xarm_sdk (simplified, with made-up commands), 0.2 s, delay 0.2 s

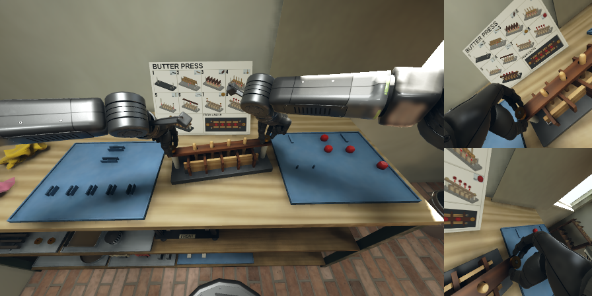R 582 -94 122, 0 0 -100, 74 -68 0, 27, tips 15 25 124, 24 67 125, 6 67 125, -10 40 60, -22 40 54. L 501 213 123, 0 -1 -100, -99 -12 0, 26, tips 17 -26 124, 24 -67 125, 6 -67 125, -9 -40 60, -21 -40 55. Base. Head 6 37. Camera 154 11 497, 69 8 -72, 10 -100 -1
right.set_servo_cartesian([581.7, -94.2, 122.4, 179.9, 0.2, 47.4])
right.set_gripper_position(238)
right.move_thumb(14.5, 25.1, 124.3)
right.move_index(24.3, 66.6, 124.8)
right.move_middle(6.3, 67.5, 124.9)
right.move_ring(-9.6, 40.2, 59.5)
right.move_little(-21.6, 40.3, 53.9)
left.set_servo_cartesian([501.5, 213.2, 122.6, 179.8, -0.4, -83.0])
left.set_gripper_position(233)
left.move_thumb(16.6, -25.8, 124.3)
left.move_index(24.4, -67.1, 124.9)
left.move_middle(5.8, -67.1, 125.3)
left.move_ring(-9.5, -40.2, 59.7)
left.move_little(-21.5, -39.8, 54.6)
base.move(0.0, 0.0, 0.0)
head.move(5.7, 37.1)

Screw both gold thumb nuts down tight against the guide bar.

right.set_servo_cartesian([581.1, -94.2, 121.6, 180.3, -0.2, 99.6])
right.set_gripper_position(245)
right.move_thumb(14.9, 25.8, 124.6)
right.move_index(24.3, 67.3, 125.2)
right.move_middle(6.2, 67.8, 124.9)
right.move_ring(-9.6, 40.2, 62.3)
right.move_little(-21.7, 40.2, 56.6)
left.set_servo_cartesian([502.5, 213.4, 121.6, 179.9, 0.0, -30.3])
left.set_gripper_position(237)
left.move_thumb(15.6, -25.8, 124.3)
left.move_index(23.4, -68.1, 124.9)
left.move_middle(5.8, -67.5, 125.5)
left.move_ring(-9.5, -40.2, 61.7)
left.move_little(-21.5, -38.8, 58.9)
